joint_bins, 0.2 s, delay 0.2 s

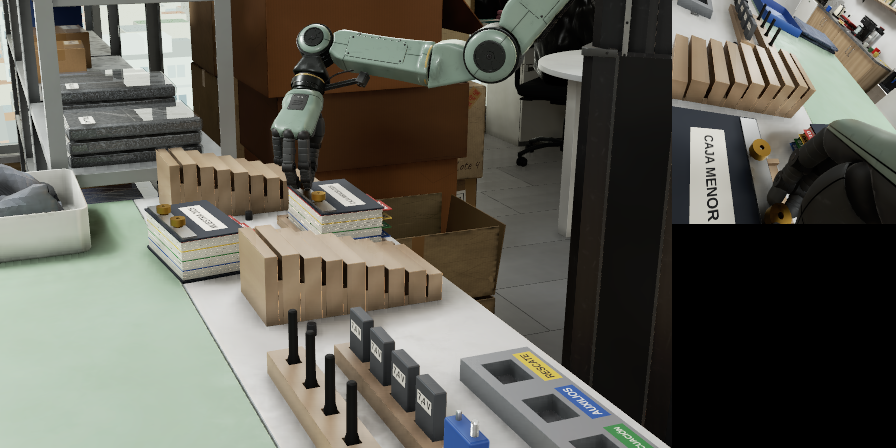R joints 80 31 66 37 -94 -85, 298 -537 111, -1 0 -100, 99 14 0, 15, tips 19 38 148, 31 72 150, 8 73 150, -13 49 73. Torso joints 756. Base. Camera 1785 358 583, -83 -46 -31, -48 87 -1

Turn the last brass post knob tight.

123 111 154 108 151 186 0 128 126 129 128 129 128 128 129 129 128 129 127 128 128 128 128
